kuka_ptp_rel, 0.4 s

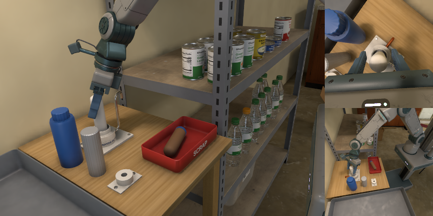R joints -9 44 -7 91 34 29 -57, 699 88 113, 33 22 -92, 56 -83 0, 56. Torso joints 578. Base. Camera 207 571 418, 45 -78 -43, -88 -48 -6

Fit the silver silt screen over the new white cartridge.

PTP_REL {A1 -1.07, A2 -5.02, A3 -1.98, A4 0.95, A5 -2.20, A6 4.00, A7 2.75}
